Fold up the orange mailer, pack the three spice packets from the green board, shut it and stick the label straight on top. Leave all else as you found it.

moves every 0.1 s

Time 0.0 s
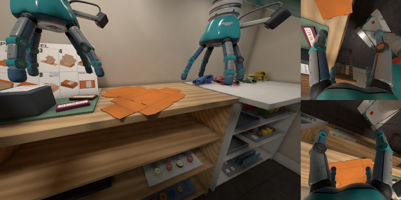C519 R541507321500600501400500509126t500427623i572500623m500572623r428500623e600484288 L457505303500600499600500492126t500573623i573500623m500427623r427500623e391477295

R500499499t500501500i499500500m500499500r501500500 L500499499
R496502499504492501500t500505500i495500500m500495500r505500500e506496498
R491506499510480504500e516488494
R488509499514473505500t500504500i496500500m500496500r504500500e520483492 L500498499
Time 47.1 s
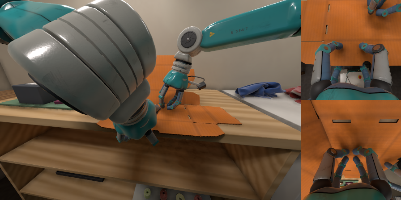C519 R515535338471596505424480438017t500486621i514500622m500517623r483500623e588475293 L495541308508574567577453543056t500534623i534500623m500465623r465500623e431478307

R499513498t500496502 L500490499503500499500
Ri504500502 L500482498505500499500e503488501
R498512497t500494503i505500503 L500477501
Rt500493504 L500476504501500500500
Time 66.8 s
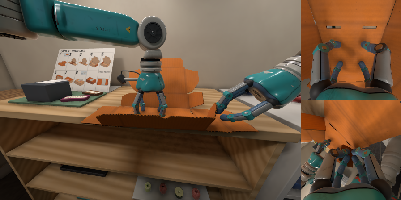C519 R546529307433571522483514402017t500484623i514500623m500515623r486500623e632455258 L500538324500600499435501576066t500540623i539500623m500460623r460500623e431475307

R506500496500509501500t500477500i525500500m500524500r475500500 Li502500501
R505500497500510500500t500483500e496484498
R505501497500510500500
R503501493498508502500m500505500
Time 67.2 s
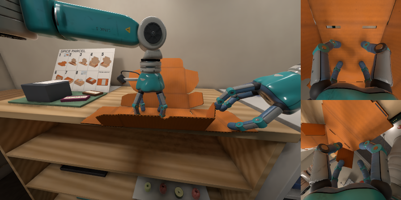C519 R548530306436571531469514406057t500464623i535500623m500535623r465500623e630448258 L500538324500600499435501576066t500540623i539500623m500460623r460500623e431475307

R503500492498507502500
R508502494499511502500 Lm500494501
R512503494500517503500 Lr495500501
R514504494500520504500 Li503500501
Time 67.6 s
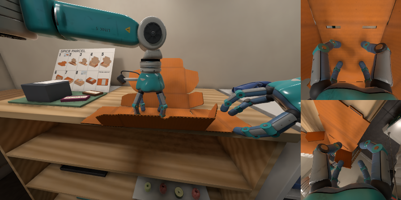C519 R552531303440568542451510414059t500464623i536500623m500536623r463500623e638459250 L500538324500600499435501576067t500540623i539500623m500460623r460500623e431475307

R516505494500522505500
R518510497501524506500 Li503500502
R519513502502525508500 Lm500495501
R511508513501516506500 Lr496500501
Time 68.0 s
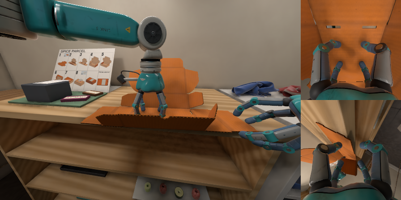C519 R560536303452562562424505436059t500464623i537500623m500536623r463500623e644473239 L500538324500600499435500576067t500540623i539500623m500459623r459500623e431475307

R501500521501506502500
R498486516501502499500e498502506 Lm500496501
R501476505501501498500e502495495 Li504500501r497500501
R501478500501501498500 Lm500497501
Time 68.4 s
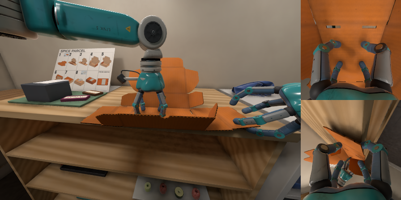C519 R560529308454562564422507438059t500464623i537500623m500536623r463500623e644474240 L500538324500600499435500576068t500540623i539500624m500459624r459500624e431475307

R499485501501501498500 Lr498500501
R497489501501501498500i499500500e499501502 Lr498500500
R497490501e500507500 Lm500498500
R497490501501500499500i498500500e500512499
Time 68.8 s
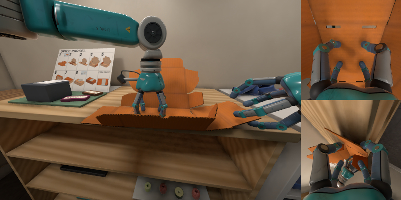C519 R559525309457562566421509439059t500464623i538500623m500536623r463500623e644474240 L500538324500600499435501576068t500540623i539500623m500459623r459500623e431475307

R494490501502500498500e500524500 Lr499500500
R491490502502499498500i497500500e497545500 Li504500500m500499500
R496489501501500499500i496500499e494563493
R497482502501502499500e484572499
